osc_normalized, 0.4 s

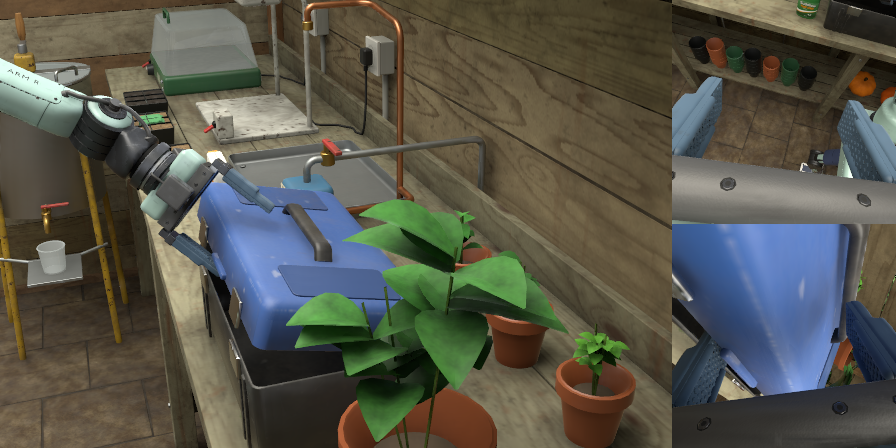R 58 -535 203, -41 -68 -61, 0 -67 74, 94. L 278 77 434, 15 -81 -57, -99 -14 -6, 94. Camera -922 -366 647, 88 -27 -40, -30 -95 -3

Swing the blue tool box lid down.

[0.002, 0.188, -0.086, -0.007, 0.003, 0.002, -1.00, 0.000, 0.000, 0.000, 0.000, 0.000, 0.000, -1.00]
